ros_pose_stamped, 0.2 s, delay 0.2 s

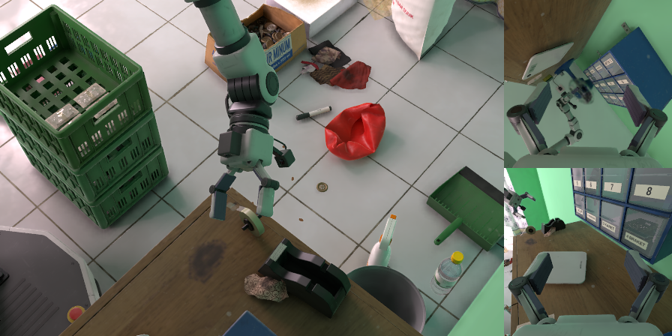R 590 -203 209, 56 83 -7, 83 -56 1, 96. L 596 348 165, 49 -81 -32, 73 19 65, 96. Camera 907 7 1019, -35 42 -84, 79 61 -2
right_pose: {position: {x: 0.5898, y: -0.2025, z: 0.2085}, orientation: {x: -0.645, y: -0.347, z: -0.604, w: 0.315}}
right_gripper: {position: 0.0960}
left_pose: {position: {x: 0.5955, y: 0.3484, z: 0.1649}, orientation: {x: 0.632, y: 0.511, z: -0.078, w: 0.578}}
left_gripper: {position: 0.0960}

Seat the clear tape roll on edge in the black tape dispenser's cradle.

right_pose: {position: {x: 0.5898, y: -0.2025, z: 0.2085}, orientation: {x: -0.644, y: -0.347, z: -0.604, w: 0.315}}
left_pose: {position: {x: 0.5579, y: 0.3635, z: 0.1110}, orientation: {x: 0.870, y: 0.308, z: 0.111, w: 0.368}}
